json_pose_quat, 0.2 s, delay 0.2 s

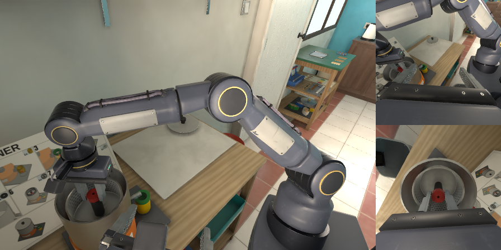R 598 10 217, 0 0 -100, 97 25 0, 32. L 363 105 368, 12 -88 -46, -99 -6 -14, 110. Base. Camera 303 266 689, 19 -79 -59, -96 -27 5
{"right": {"position": [0.598, 0.010, 0.217], "rotation": [0.001, -0.611, -0.792, -0.001], "gripper": 0.032}, "left": {"position": [0.363, 0.105, 0.368], "rotation": [0.308, 0.599, -0.611, 0.416], "gripper": 0.110}, "base": [0.000, 0.000, 0.000]}

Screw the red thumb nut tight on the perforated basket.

{"right": {"position": [0.598, 0.009, 0.219], "rotation": [0.003, -0.890, -0.455, 0.004], "gripper": 0.001}, "left": {"rotation": [0.307, 0.599, -0.612, 0.416]}}
